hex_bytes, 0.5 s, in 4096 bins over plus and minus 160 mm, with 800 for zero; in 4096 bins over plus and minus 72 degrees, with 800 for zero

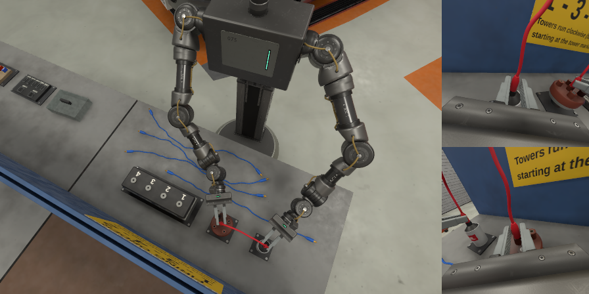R -42 1067 130, 10 18 -98, -99 0 -10, 20. L 141 1059 38, -71 22 -67, -69 0 72, 20. Base. Camera 1191, -4 91 41, 100 4 0

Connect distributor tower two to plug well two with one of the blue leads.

86683546A85F7477E3D1382B80152D74C6F6845D12800800800
